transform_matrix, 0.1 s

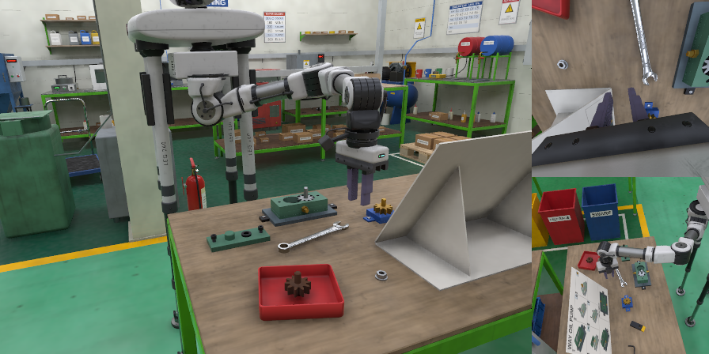R 787 208 109, 1 0 -100, -98 -20 -1, 28. Base. Camera 1435 -237 414, -90 31 -31, 34 94 -3
matrix: 0.197 -0.980 0.007 0.787 -0.980 -0.197 0.003 0.208 -0.001 -0.007 -1.000 0.109; gripper: 0.028
base: 0.000 0.000 0.000

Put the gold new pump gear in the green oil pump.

matrix: 0.239 -0.971 0.007 0.754 -0.971 -0.239 0.003 0.260 -0.001 -0.007 -1.000 0.109
